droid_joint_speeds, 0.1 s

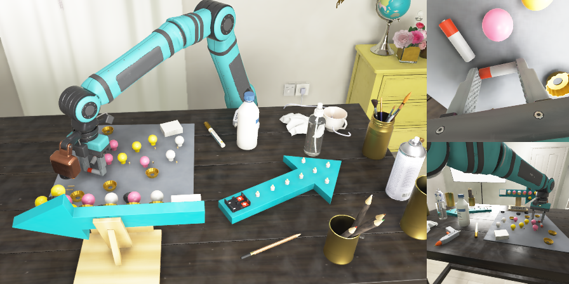R joints 22 17 85 0 78 -20, 774 -282 24, 0 0 -100, 3 100 0, 47. Camera 1551 368 834, -75 -27 -60, -33 94 0

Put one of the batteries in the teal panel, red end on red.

[0.00, -0.02, -0.10, 0.00, 0.12, 0.00, 0.61]
